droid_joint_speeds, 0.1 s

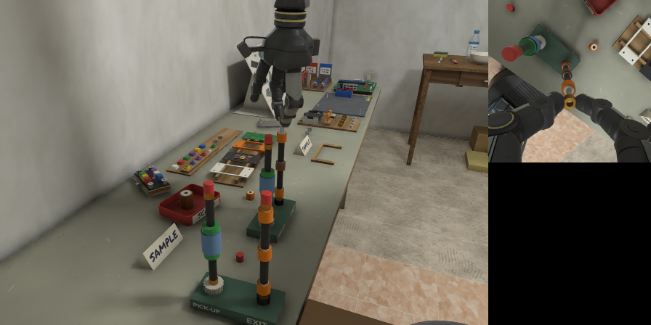R joints -25 43 -5 127 6 9 56, 541 168 254, 5 -3 -100, 76 -64 6, 10, tips 0 -18 176, 30 110 168, 0 15 178, -30 111 168. Torso joints 778. Camera 180 830 499, 51 -74 -43, -82 -57 0

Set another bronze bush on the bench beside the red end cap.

[-0.25, -0.17, -0.06, -0.04, 0.03, 0.21, 0.08, 1.00, 0.000, 0.000, 0.000, 0.000, -0.013, 0.006, 0.000, -0.011, -0.011, 0.000, -0.024, 0.006, -0.002]
